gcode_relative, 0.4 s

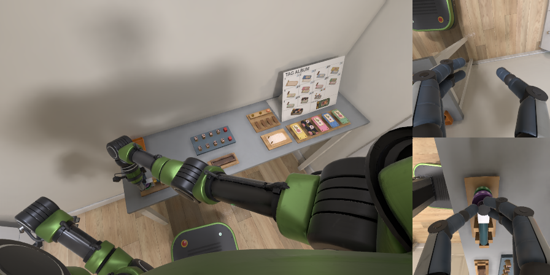R 416 218 90, 0 0 -100, 98 19 0, 11, tips 0 -13 144, 12 12 145, -12 17 146. L 291 504 143, 0 0 -100, 14 99 0, 50, tips 0 34 145, 12 -33 147, -12 -33 147. Base. Camera 100 -12 922, 50 -12 -86, -22 -97 0

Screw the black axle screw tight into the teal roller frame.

T1 G91 G1 X1.5 Y0.5 Z6.0 A-0.4 B0.1 C0.1 S20.0
T1 M100 (thumb) 0.0 -11.0 2.5
T1 M100 (index) 0.0 8.8 1.6
T1 M100 (middle) 0.0 11.4 2.4
T2 G91 G1 X0.0 Y0.0 Z0.0 A0.0 B0.0 C0.0 S50.0
